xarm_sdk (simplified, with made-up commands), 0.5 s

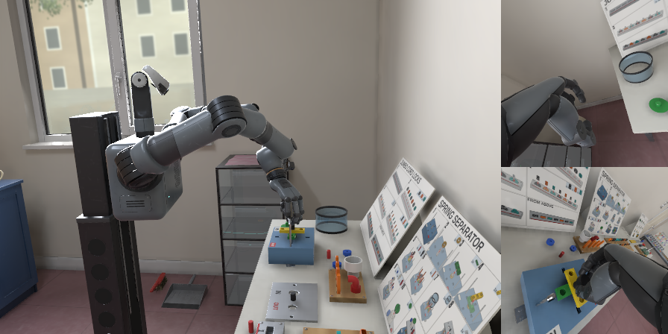R 521 -40 117, 0 -2 -100, 53 -85 2, 19, tips 16 29 123, 25 64 124, 6 64 124, -13 41 64. L 461 332 214, 1 1 -100, -96 -28 -1, 23, tips 18 -19 108, 26 -73 109, 6 -44 75, -13 -40 66. Base. Camera 479 -1294 573, -7 97 -22, 100 6 -5
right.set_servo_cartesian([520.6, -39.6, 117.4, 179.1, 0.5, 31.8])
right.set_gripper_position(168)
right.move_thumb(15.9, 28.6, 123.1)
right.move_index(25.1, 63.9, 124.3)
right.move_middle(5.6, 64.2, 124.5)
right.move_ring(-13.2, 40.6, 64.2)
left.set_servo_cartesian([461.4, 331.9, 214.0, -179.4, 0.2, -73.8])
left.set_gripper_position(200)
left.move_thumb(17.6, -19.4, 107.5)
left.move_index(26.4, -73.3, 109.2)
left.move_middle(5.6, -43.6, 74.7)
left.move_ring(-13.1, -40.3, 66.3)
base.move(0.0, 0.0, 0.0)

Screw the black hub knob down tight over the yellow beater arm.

right.set_servo_cartesian([520.5, -41.4, 117.1, 178.8, 0.3, -26.9])
right.set_gripper_position(35)
right.move_thumb(21.2, 61.3, 109.4)
right.move_index(24.1, 47.5, 118.6)
right.move_middle(5.6, 47.8, 116.6)
right.move_ring(-13.2, 40.7, 59.0)
left.set_servo_cartesian([461.4, 331.9, 214.1, -179.4, 0.2, -73.8])
left.set_gripper_position(202)
left.move_thumb(17.5, -19.4, 107.6)
left.move_index(26.6, -73.5, 109.1)
left.move_middle(5.6, -43.7, 74.2)
left.move_ring(-13.2, -40.3, 66.4)
